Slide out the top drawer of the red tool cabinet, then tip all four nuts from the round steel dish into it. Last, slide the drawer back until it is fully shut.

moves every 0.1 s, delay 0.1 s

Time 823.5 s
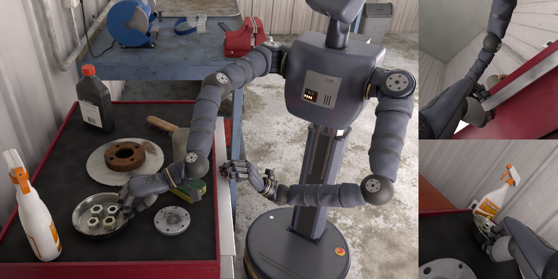C535 R445686424449585483420447473000t516541623i521555625m501552625r487555621l473563609e504638516 L511703487400506498506600499014t515468623i521439625m504438625r487438622l472439610e624691454

L522500500t504464483
L532500500t504463482m501509496r500505498
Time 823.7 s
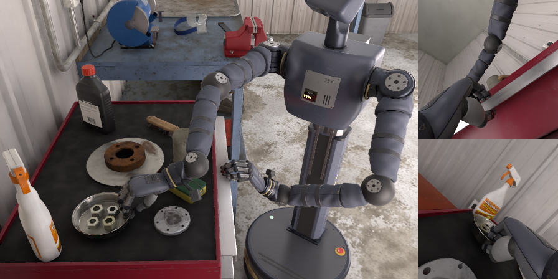C535 R445686424449585483420447473000t516541623i521554625m501552625r487555621l473563609e504638516 L512703487400506498506600499015t515468624i521439625m504438625r488438622l472440609e625691453

Rt504534480r501496499l500498500 L543499501
R502504501 L548499501e537494487
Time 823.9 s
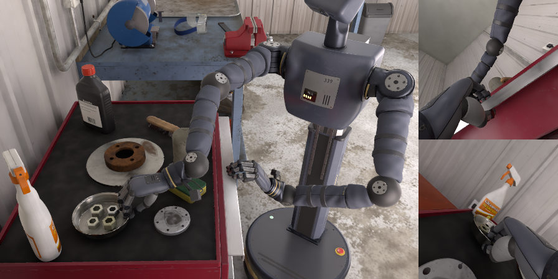C535 R445686424449585483420447473000t516541623i521554625m501552625r487555621l473563609e504638516 L519703487400505498505600499014t515468623i521439625m504438624r487438621l472440609e629691452

L549500501
L550500501
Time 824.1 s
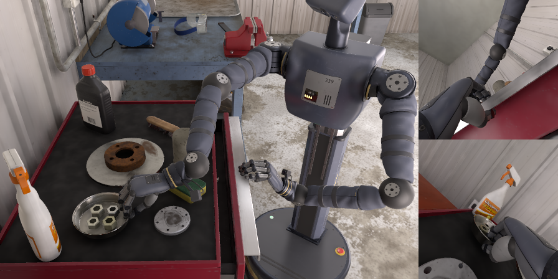C535 R445686424449584484420446473000t516541623i521555625m501552625r488555622l473563609e504638516 L529703487400505498505600499014t516468623i521439625m504438624r487438621l472440609e636691450

L552500501
R501503500t503533481r500495498l500497499 L553500501
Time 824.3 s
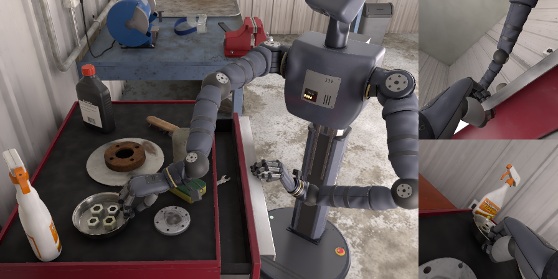C535 R445686424449585483420447473000t516541623i521554625m501552625r488555622l473563609e504638516 L539703487400505497505600499014t516467623i521439625m504438624r487438621l472440609e645689448

R502500501 L552500501
R502495501 L552500501
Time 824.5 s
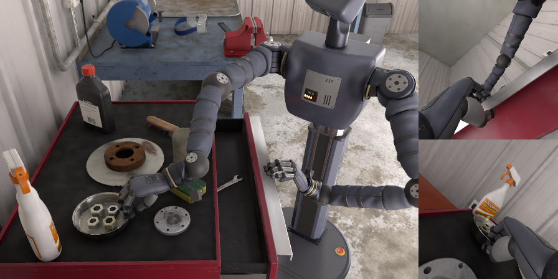C535 R445686424449585484420447473000t516541623i521554625m501552625r487555622l473562609e504638516 L550703487400505497505600499014t516467623i521439625m504438624r487438621l472440609e653688447

R503487501 L552500501e540483498
R504479501 L553500501e539481499
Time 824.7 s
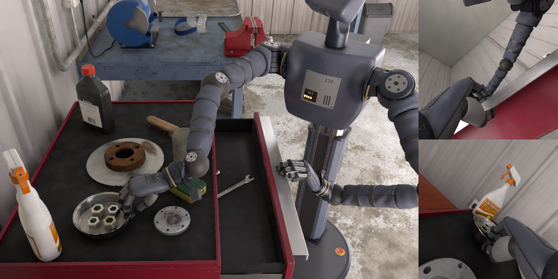C535 R445685424450585484419447473000t516540623i521554625m501551625r487554621l473562609e504638516 L561703488400505498505600499014t516467623i521438625m504438624r487438621l472440609e662685446

R505472502 L552500501
R506469502 L549500501
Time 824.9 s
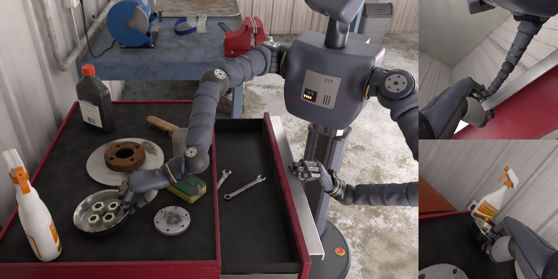C535 R446681424450585484419448473000t516541623i521555626m502551625r487554621l473561609e503635517 L571703488400505498505600499014t516467623i521438625m504438624r487438621l472440609e670682446

R505469502t501534480i499477488r501498499l499499500 L542500501
R504472501 L534500501
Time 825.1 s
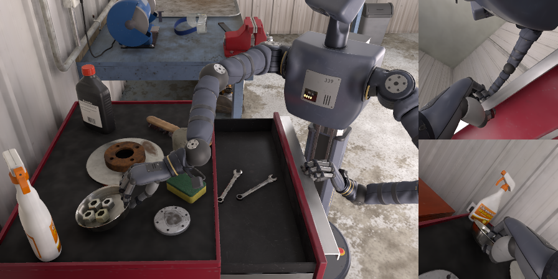C535 R447675424451585484419448473000t517540623i521555626m502550625r487553621l473561609e502632518 L581703488400505498505600499014t516467623i521439625m504438624r487438621l472440609e677679447

R503478501 L526500501
R503484501 L519500501
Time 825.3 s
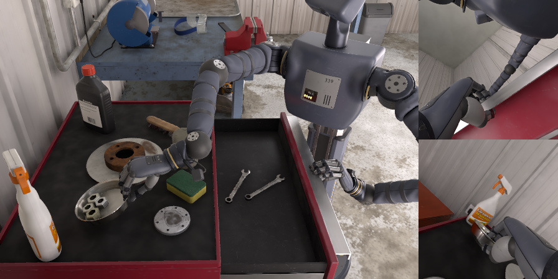C535 R447670424451586483419448474000t516541623i519556625m502550625r488553621l472561609e502628519 L587703488400505497505600499014t516467623i521439625m504438624r487438621l472440609e682676448

R502490501 L511499501
hold
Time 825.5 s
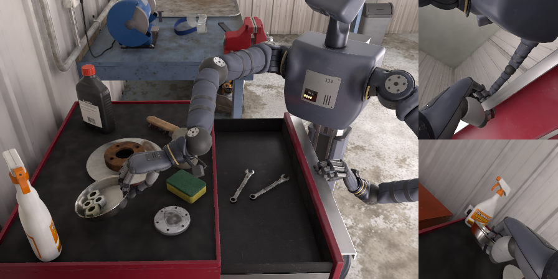C535 R448667425451586484418448474000t516541623i519556625m502550625r488553621l472561609e502627519 L590703488400505498505600499014t516467623i521439625m504438624r487438621l472440609e685675449

Rt500533481i500476488m503488492l500498500
hold
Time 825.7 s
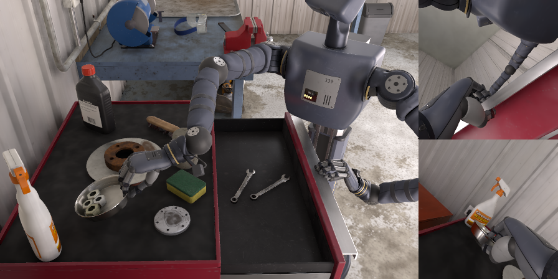C535 R448667424451586484418448474000t516541623i519556625m502550625r488553621l472561609e502626519 L590703488400505498505600499014t516467623i521439625m504438624r487438621l472440609e685674449

R504496501m502489493r500498500l501498500
R511493503500502502500m498493496l501497499
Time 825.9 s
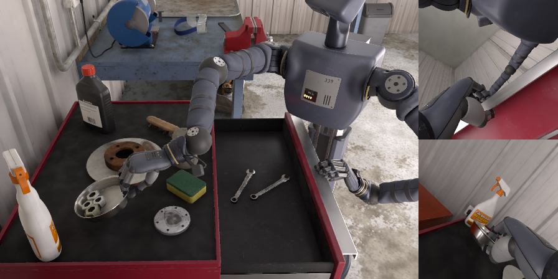C535 R448667424451586484418448474000t517540623i521555625m508550625r488554621l472561609e502626519 L590703488400505498505600499014t516467623i521439625m504438624r487438621l472440609e685674449

R520489505500503501500
R532485507500505499500m499491496r500496499
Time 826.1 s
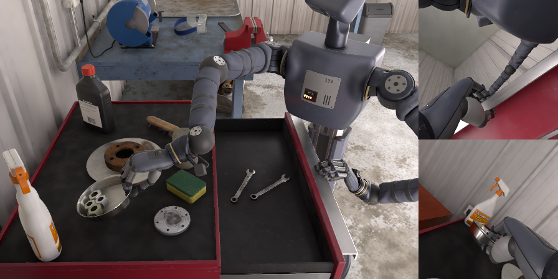C535 R450666425451586485418449475000t517541623i521555625m505551625r487554622l473561609e502626519 L590703488400505498505600499014t516467623i521439625m504438624r487438621l472440609e685674449

R542481510501506498500m500490495
R550481512501507498500
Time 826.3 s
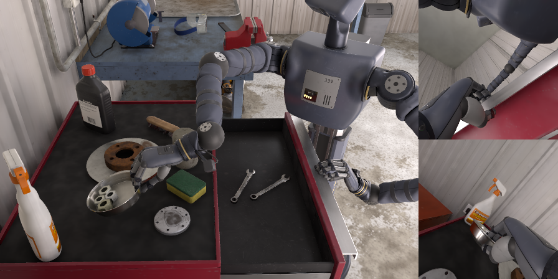C535 R457664427453587487416451478000t517541623i521555625m505551626r487554622l473561609e503623520 L590703488400505498505600499014t516467623i521439625m504438624r487438621l472440609e685674449

R553483513501508497500t499534481r501495498l501498500
R554487513501508496500
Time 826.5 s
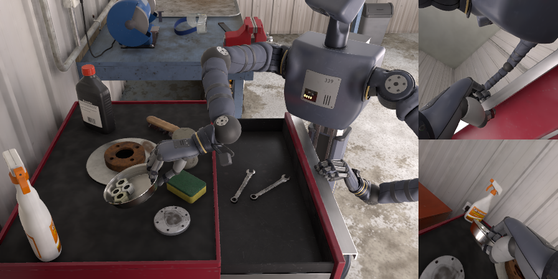C535 R468660430454588490413453482000t517540623i520555625m504551626r487553622l473561609e504618520 L590703488400505498505600499014t516467623i521439625m504438624r487438621l472440609e685674449

R555490513501508495500
R555494514501508495500
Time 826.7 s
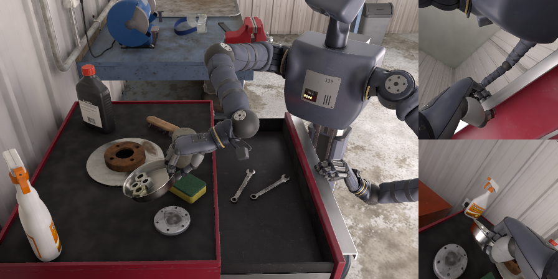C535 R480658432458590493411457487000t517540623i520555625m504551626r487553622l473561609e507615519 L590703488400505498505600499014t516467623i521439625m504438624r487438621l472440609e685674449

R555496514501507495500t498533482m501490494
R555497514501507494500
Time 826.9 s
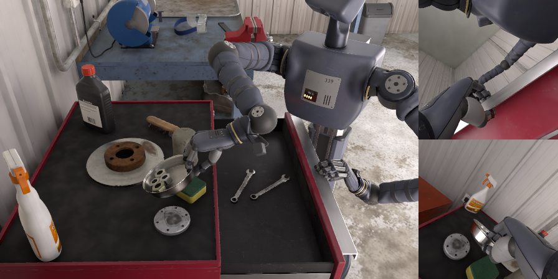C535 R492657435462592495408461492000t517541623i520555625m504551626r487553622l473561609e509613517 L590703488400505498505600499014t516467623i521439625m504438624r487438621l472440609e685674449

R556497514500508494500
R556497514500508494500m498492495
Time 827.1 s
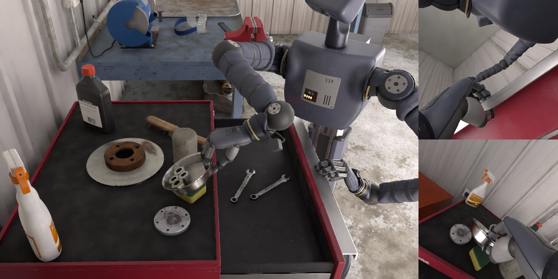C535 R504657438467594497406467497000t517540623i521555625m507550626r487553622l473561609e513612516 L590703488400505498505600499014t516467623i521439625m504438624r487438621l472440609e685674449

R555498514501507494500
R555498514501507494500e524494489
